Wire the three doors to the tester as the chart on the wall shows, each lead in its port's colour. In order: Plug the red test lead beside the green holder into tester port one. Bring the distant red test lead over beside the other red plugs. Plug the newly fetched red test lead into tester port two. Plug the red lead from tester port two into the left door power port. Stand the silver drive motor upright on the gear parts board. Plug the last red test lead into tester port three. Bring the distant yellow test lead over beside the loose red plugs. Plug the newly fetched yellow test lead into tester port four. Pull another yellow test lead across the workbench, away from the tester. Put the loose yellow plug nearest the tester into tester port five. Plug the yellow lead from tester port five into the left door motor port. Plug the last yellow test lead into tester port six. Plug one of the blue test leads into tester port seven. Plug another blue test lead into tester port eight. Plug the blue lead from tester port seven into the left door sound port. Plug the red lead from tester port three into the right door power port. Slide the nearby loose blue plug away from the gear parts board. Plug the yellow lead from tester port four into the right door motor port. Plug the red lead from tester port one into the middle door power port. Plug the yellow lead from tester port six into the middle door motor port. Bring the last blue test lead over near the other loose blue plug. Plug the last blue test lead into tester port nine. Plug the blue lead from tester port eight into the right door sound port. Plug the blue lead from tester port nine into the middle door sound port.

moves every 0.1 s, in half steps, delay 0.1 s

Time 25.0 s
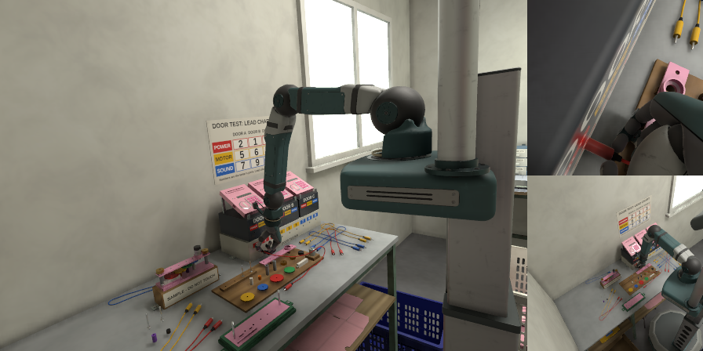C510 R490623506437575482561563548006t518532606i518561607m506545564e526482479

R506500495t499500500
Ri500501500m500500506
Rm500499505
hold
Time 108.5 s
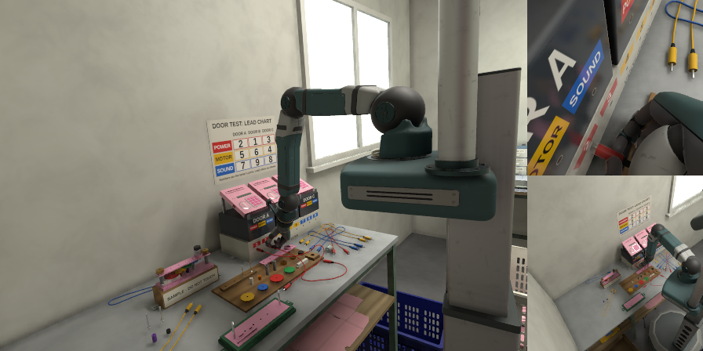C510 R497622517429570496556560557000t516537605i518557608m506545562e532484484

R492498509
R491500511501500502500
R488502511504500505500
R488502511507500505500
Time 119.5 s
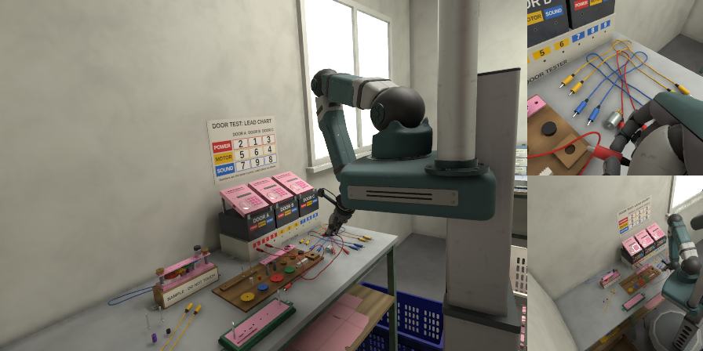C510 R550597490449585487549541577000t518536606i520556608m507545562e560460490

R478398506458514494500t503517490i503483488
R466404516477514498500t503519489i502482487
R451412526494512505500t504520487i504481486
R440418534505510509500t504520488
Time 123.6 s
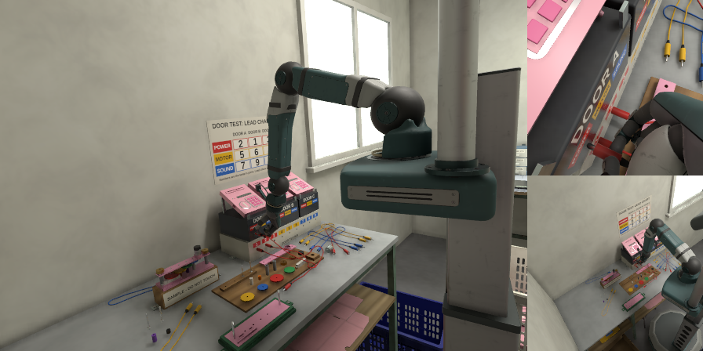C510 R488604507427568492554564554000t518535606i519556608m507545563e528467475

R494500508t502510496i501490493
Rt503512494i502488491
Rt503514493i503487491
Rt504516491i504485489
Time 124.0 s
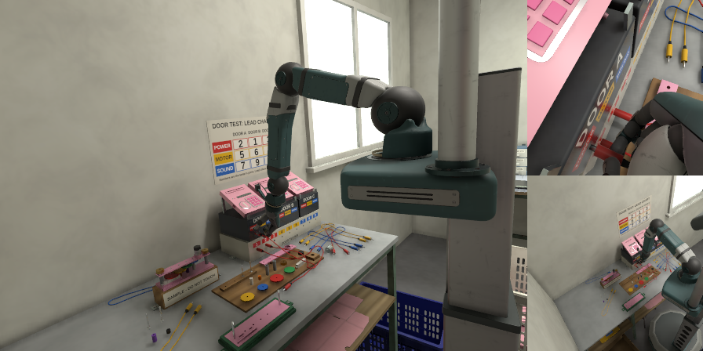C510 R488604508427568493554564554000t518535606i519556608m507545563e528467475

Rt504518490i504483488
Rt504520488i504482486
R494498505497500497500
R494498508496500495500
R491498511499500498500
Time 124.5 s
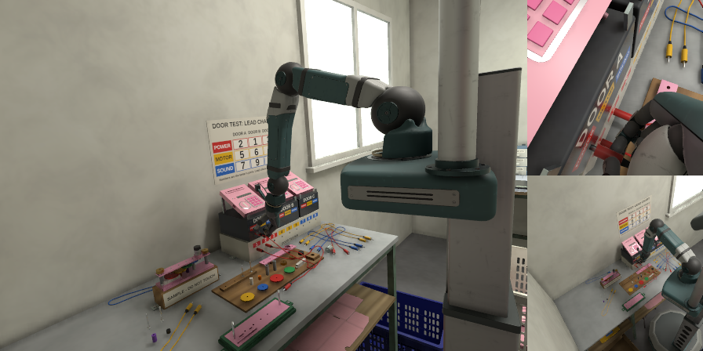C510 R488604508428569492555564554000t518536606i519556608m507545563e529467475

R489498509503500503500
R488500511504500505500
R488502511505500506500
R488502511505500506500
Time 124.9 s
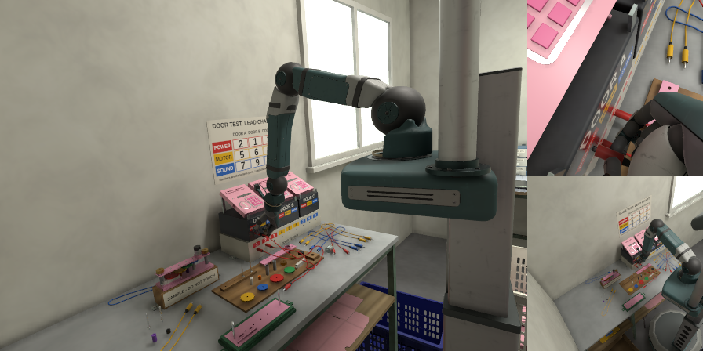C510 R487604508428568492555564554000t517536606i519556608m507545563e528467475

R489500509505500506500
hold
R489500509
hold
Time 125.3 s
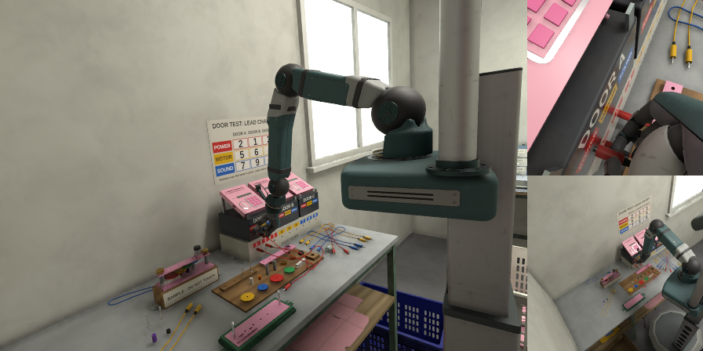C510 R487605508426567494553564556000t517536606i519556608m507545563e528468475

hold
R491500508
R494500505
R495500504
R497500503
hold
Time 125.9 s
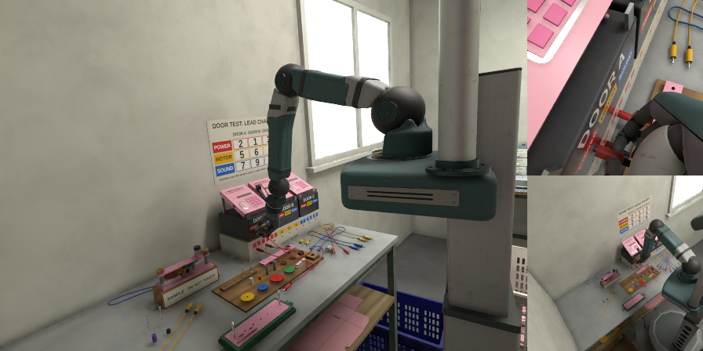C510 R487605508425566495553564556000t517536606i519556608m507545563e528468475

R497500503
R497500503500500500500
hold
R497498503499500498500
R496496501489504494500
R496492501481508487500
R494492502485506489500
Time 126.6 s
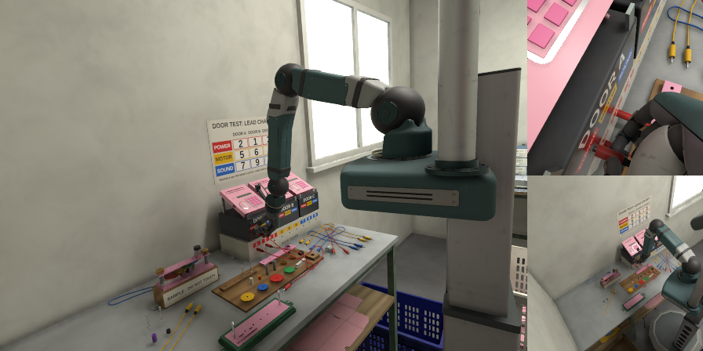C510 R487604508429570492557565550000t517536606i519556608m507545563e528466475

R494494505
R491498508501500502500
R488502508504500505500
R488502511507500508500t506520489
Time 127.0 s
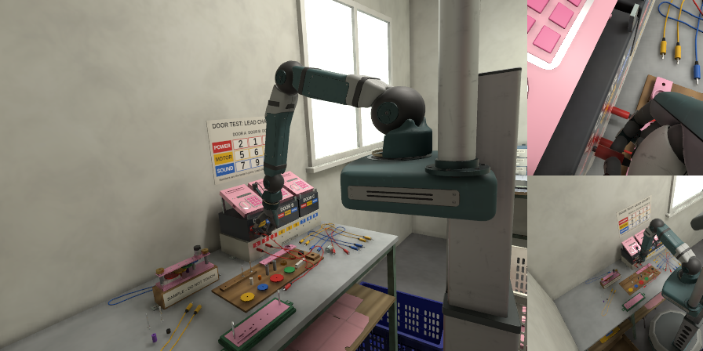C510 R487604508429570491559565548000t517536606i519556608m507545563e528466474

R488502513508500506500
R489500515508500506500
R494500508508500506500
R492500507508500509500
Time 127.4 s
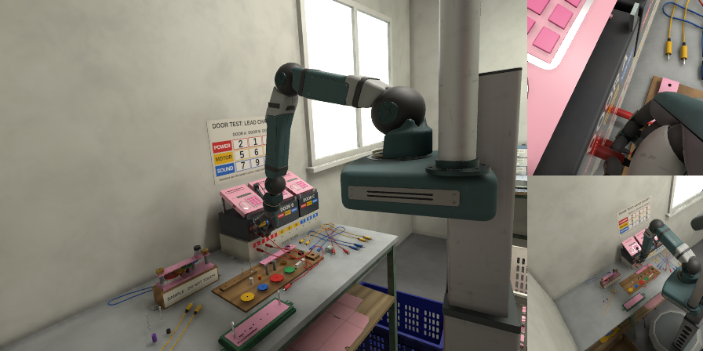C510 R486604509426568494556565551000t517536606i519556608m507545563e528467475

R491502505507500508500
R491500505501500502500
R492500507497500497500
hold
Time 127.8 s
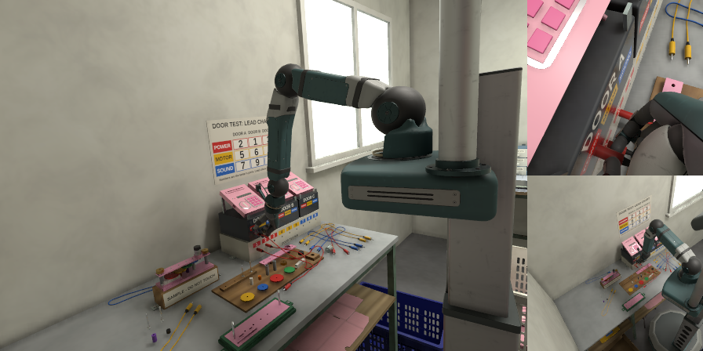C510 R486604509425566496555565552000t517536606i519556608m507545563e528468475

hold
R494500505t505515492i503486491
R495500504t502505497i501495497
R497500503t500499500i500501500
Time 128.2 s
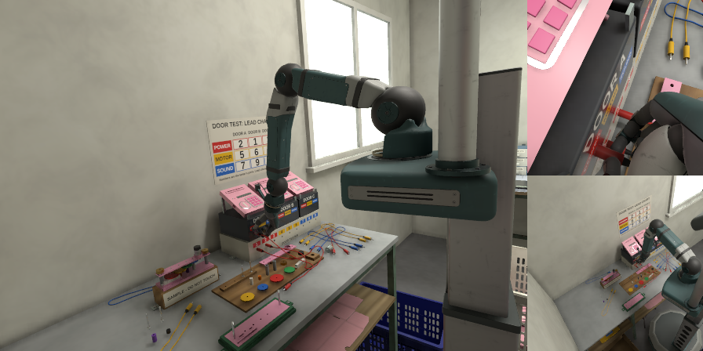C510 R486604509425566496555565552001t517535606i519556607m507545563e528468475

R497500500t500497500i500503500
R499500498t500495500i500505500
Rt500492502i499509500m500499505
Rt500495501m500498507
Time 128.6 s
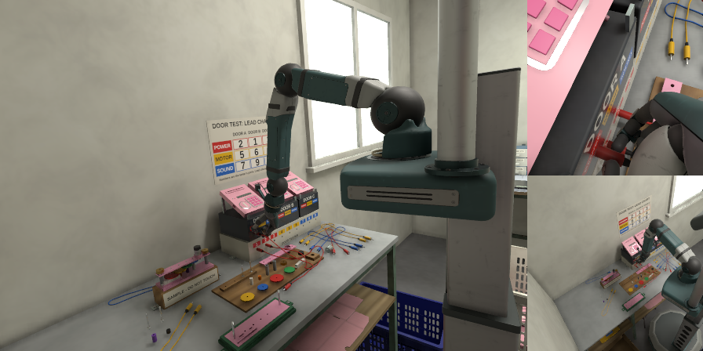C510 R486604509425566496555565552009t517530606i518562607m507545564e528467475

Rt500499500i499504500m500498507
R502498499t500496499i499506500m500500506
R511492498500502500500t500495500m500500505
R526482496500504500500
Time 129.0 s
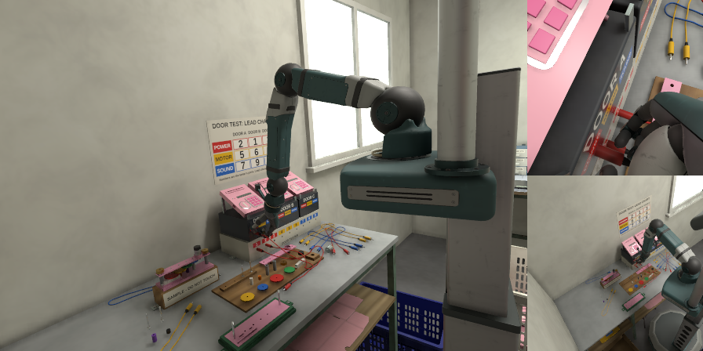C510 R488603509425566496555565552018t517524606i517570608m507543573e528467475

R536476490500504500500
R541472483500504500500
R543472479
R546476476503496497500
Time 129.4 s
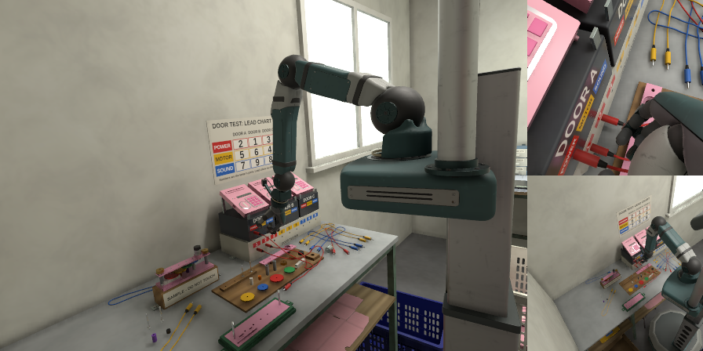C510 R496597505425566498556565551020t517523607i517571608m507543574e532460474

R555480481513478494500
R567484489525456486500
R582488497537438478500
R592494502543428470500
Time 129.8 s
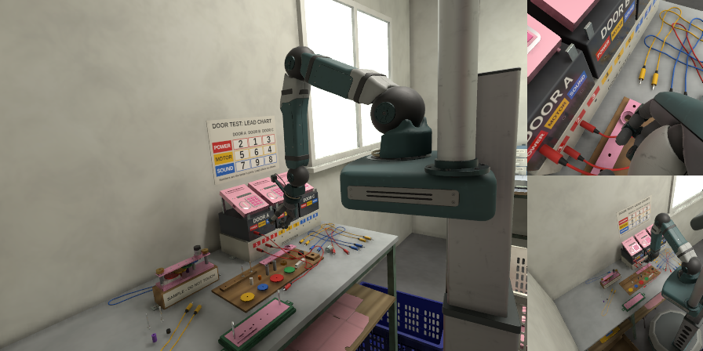C510 R509595503433574490544550575020t517523607i517571608m507543574e539456477

R597512508544424462500
R598528518543424455500
R598528524540424449500
R596520525541424446500
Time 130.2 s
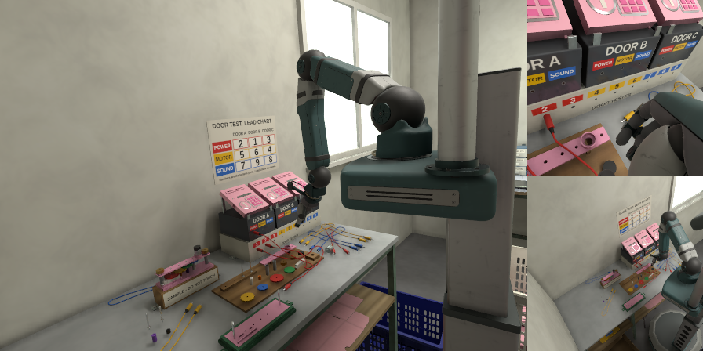C510 R531599506467594488504515599020t517523607i517571608m507543574e550459485

R595522524538426443500
R592534521537430442500
R580562518529440448500
R564584516523454456500
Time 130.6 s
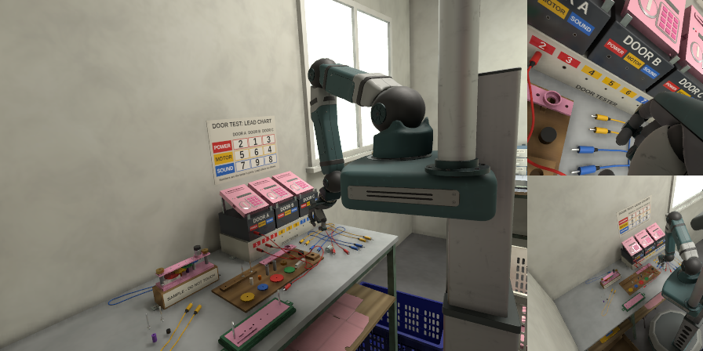C510 R550607511508599506458498591020t517523607i517571608m507543574e558468493

R545574512515468468500
R527550506510480481500
R513524502503492492500
R506508500500498497500
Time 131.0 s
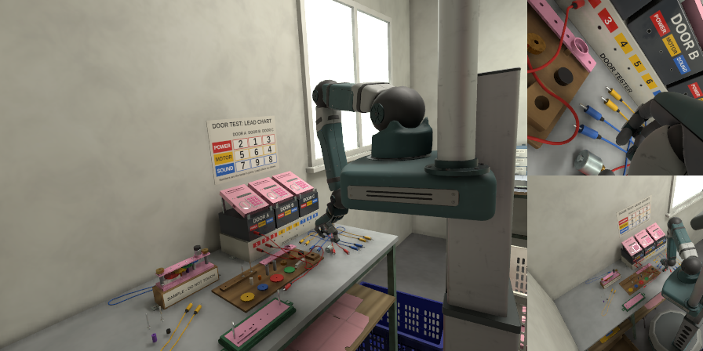C510 R557619513522596516443499582020t517523607i517571608m507543574e561480498

hold
hold
R499504498506492495500t500501500
R497510500512480487500t500503499i500497499m500500499
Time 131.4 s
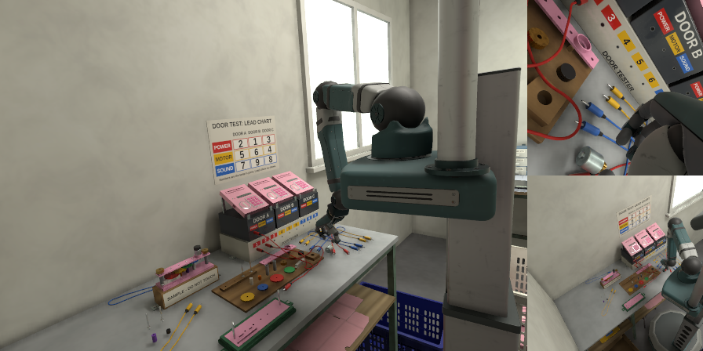C510 R557619513524595520440499580019t517523607i517571608m507543574e561481498

R497520500521466479500t500501500i499500500m499500500
R497526500528458471500t500502499i500498499
R497528500525464473500t500503499i500497499m500500497
R497524500518474481500
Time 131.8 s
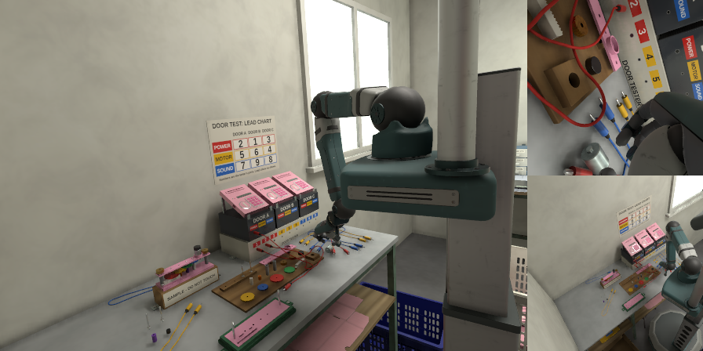C510 R557623514532586540423499563016t517526606i517569607m506543573e558491499

R497524500511486491500t500499501i500501501m500500501
R498524501t500498501i500502501
R494516505500498500500
R488506508500498500500
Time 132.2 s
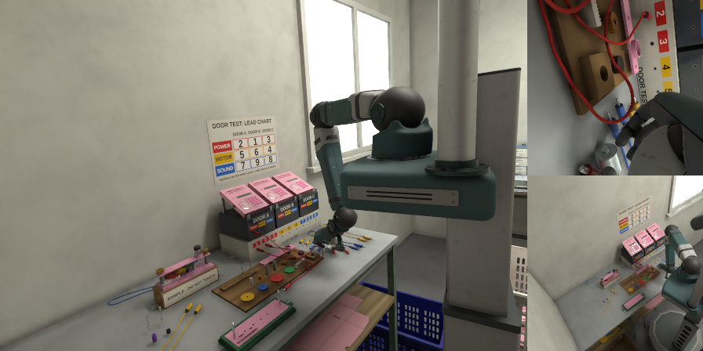C510 R557628515533582546419500558016t517525606i517569607m506543574e557497499

R485500507500496500500
R488500508
R495504504
R502508499
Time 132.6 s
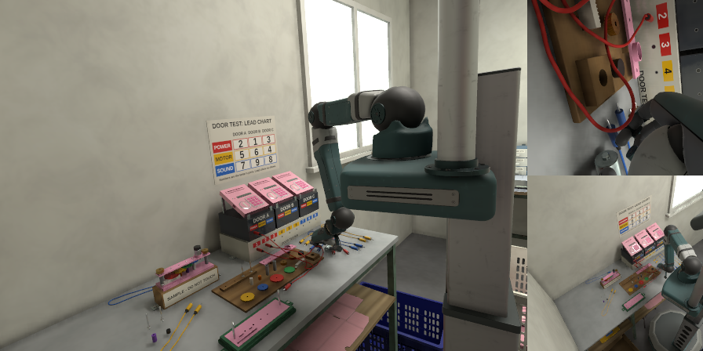C510 R555628516533582547418500557016t517525606i517569607m506543574e556497499

R503510497
R502510499
hold
Ri500500501
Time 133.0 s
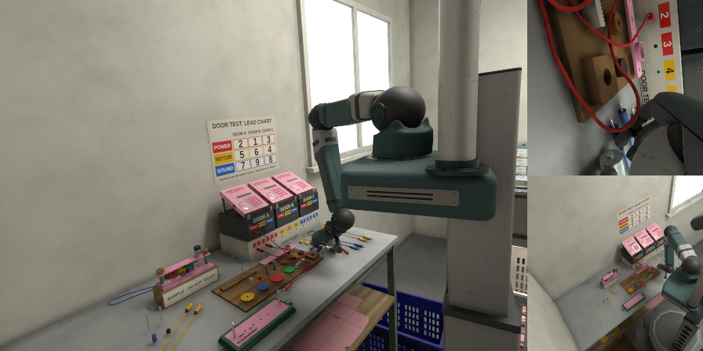C510 R555629516533582547418500557016t516525606i517569607m506543574e556498499

hold
R502508499500500500500
Rt502499501
Ri500501501
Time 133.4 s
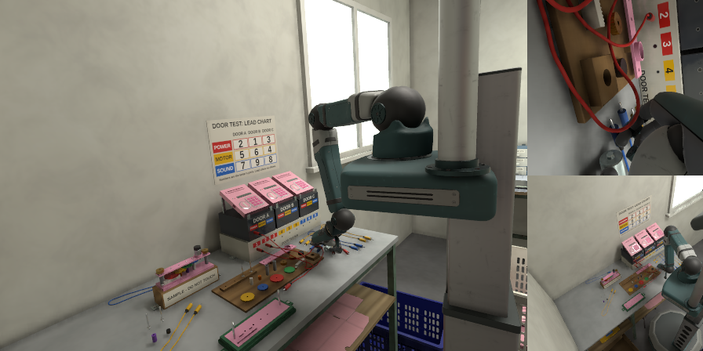C510 R555629516532582547418499557016t516525606i517569607m506543574e556498499

R503506500t502500501i500500501
R502500499497502500500
R502494499494504502500
R500494497488512511500
R498496494482520516500
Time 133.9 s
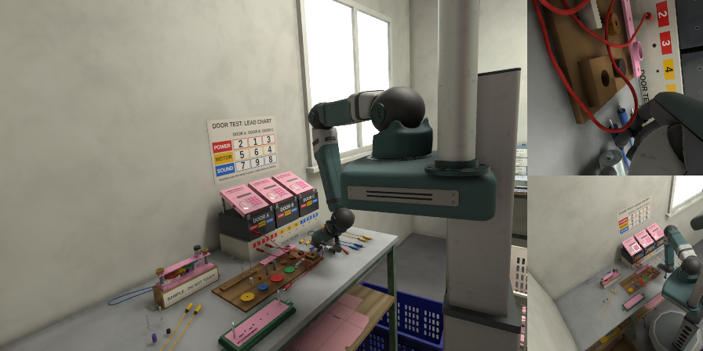C510 R555628515532585542421500561016t518525607i517569608m506543574e556496499

R498498494482520516500
R496500495486516512500t499500500
R497502497491510508500
hold
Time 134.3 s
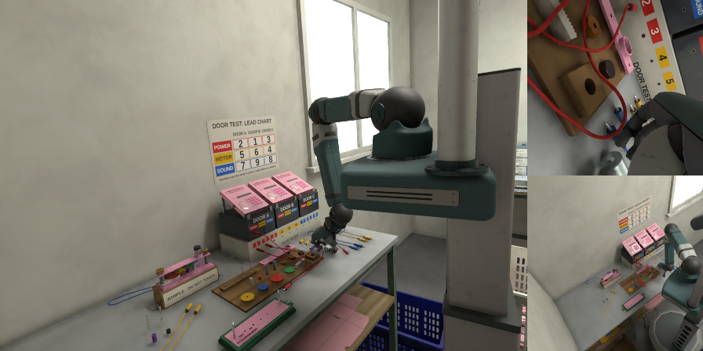C510 R554629513528592529428500570016t517525607i517569608m506543574e557493498

hold
hold
R501504502
R501510502
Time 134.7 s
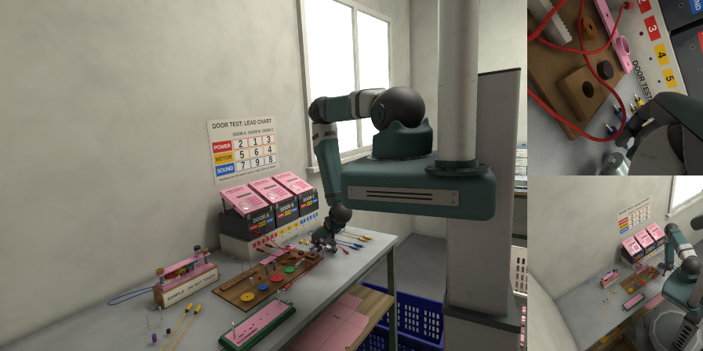C510 R554629514528592529429500570016t517525607i517569608m506543574e557493499

R504510505500500500500
R508508506499502498500
R511508509
R508506509500502500500
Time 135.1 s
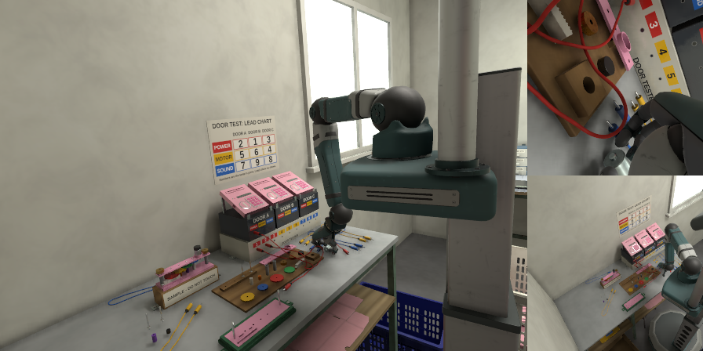C510 R555629515529592528430500571015t516526606i517568608m506543574e558493499

R507506508500502500500t501499501
R505506506500502500500
hold
hold
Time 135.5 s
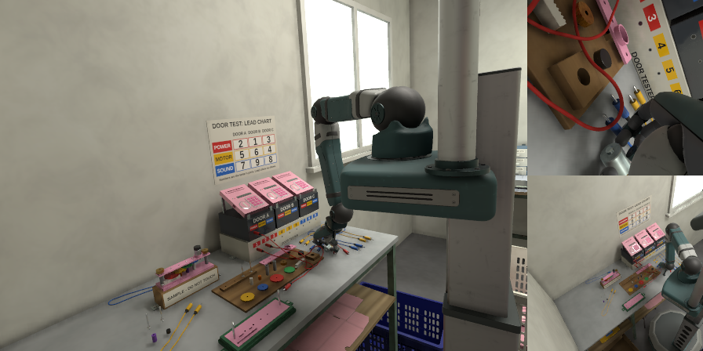C510 R556630516529592527430500572015t516526606i517569608m506543574e559493499

Rt502499501
hold
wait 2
Rt501498502
hold
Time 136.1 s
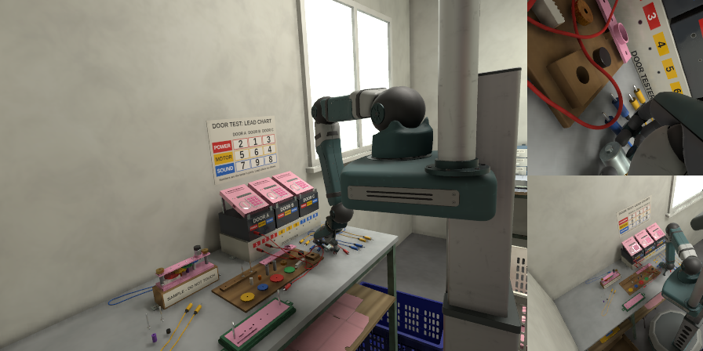C510 R556629516529592527430501572015t517526606i517569608m506543574e559493499

Rt501504501i501495499
Ri501495500
Ri501495500
Rt500503500i500495500
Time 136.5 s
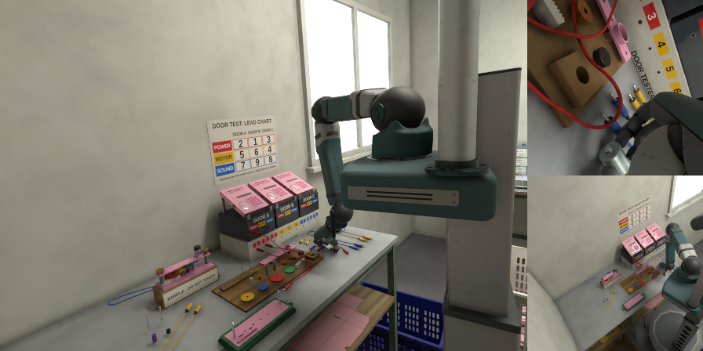C510 R556629516529592527431500572011t517528606i518565608m506543574e559493499

Rt500498500i500499500
Rt500500499i500498499m500500498
Rt501501499i501497498m500500497
Rt501503499m500500497
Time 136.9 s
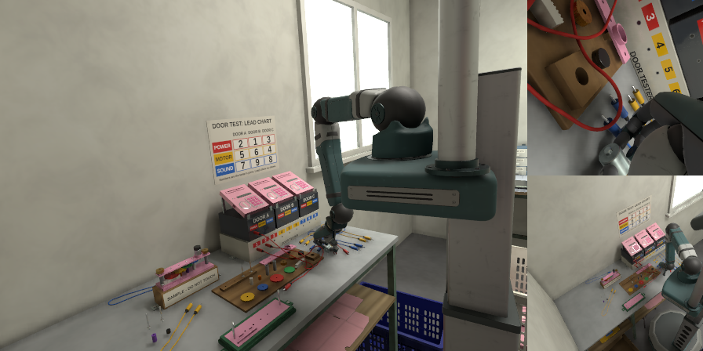C510 R556630516528592528431499572010t517528606i518564607m506543572e559493499

Ri501497499m500500497
Rm500500497
Ri500496499m500500497
Rm501500497
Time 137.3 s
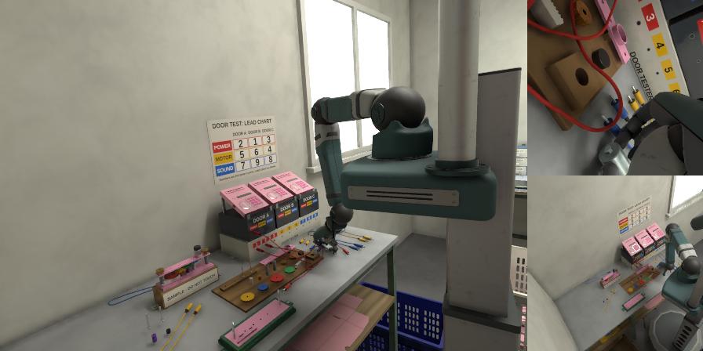C510 R556630516528592528431499572009t517530606i518564607m506543568e559493499

hold
Ri501496499m500501498
hold
hold
R503502497
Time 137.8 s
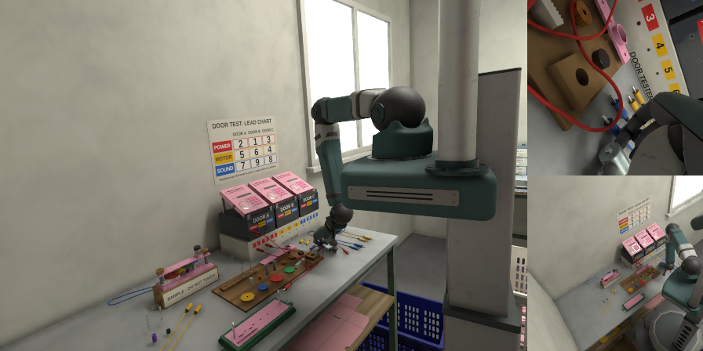C510 R556630516528592528431499572009t517530606i518564608m506544566e559493499

R504498499
R504492502
R504486502m500500499
R504484502500502500500t499500500i500497499
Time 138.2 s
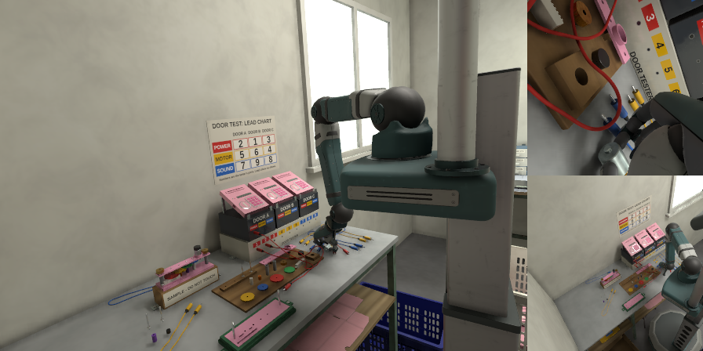C510 R556628516529592528431500572009t518530606i518564608m506544565e559491499

R504484502m500500501
R506482500m500500502
R507480496
R509478492500502500500t500501499m500500502
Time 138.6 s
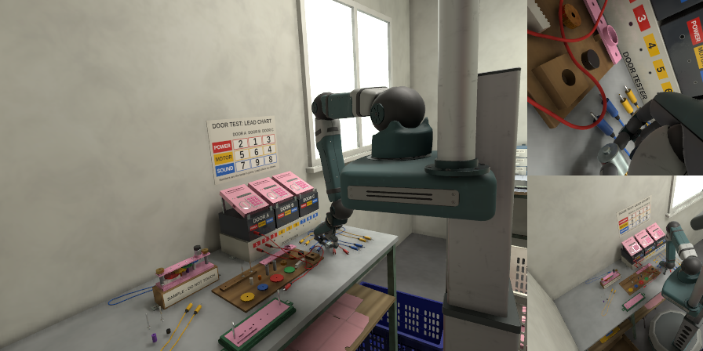C510 R558624516529592528431500573010t517529607i518563608m506544567e560488499

R509478489
R509482489500502500500
R509486489
R508486491500502500500
